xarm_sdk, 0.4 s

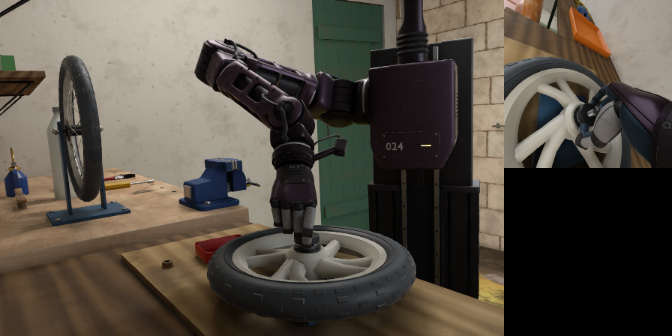R 502 -94 89, -2 0 -100, 92 38 -2, 19, tips 12 18 90, 14 60 91, 5 38 53, -8 35 47, -18 35 43. Base. Camera 1036 119 278, -87 -48 -12, -48 88 -6
arm.set_servo_cartesian([502.2, -93.8, 89.0, -179.1, -0.2, 112.6])
arm.set_gripper_position(197)
arm.move_thumb(12.4, 17.9, 90.5)
arm.move_index(13.9, 59.9, 91.3)
arm.move_middle(5.2, 38.4, 52.6)
arm.move_ring(-8.0, 35.2, 47.5)
arm.move_little(-18.1, 34.8, 43.0)
base.move(0.0, 0.0, 0.0)

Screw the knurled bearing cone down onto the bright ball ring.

arm.set_servo_cartesian([501.7, -94.0, 88.9, -180.0, 0.0, 60.8])
arm.set_gripper_position(41)
arm.move_thumb(14.3, 25.6, 88.3)
arm.move_index(15.0, 50.4, 88.2)
arm.move_middle(5.2, 38.2, 52.5)
arm.move_ring(-9.0, 36.2, 46.5)
arm.move_little(-17.8, 34.8, 43.0)
base.move(0.1, -0.1, 0.0)
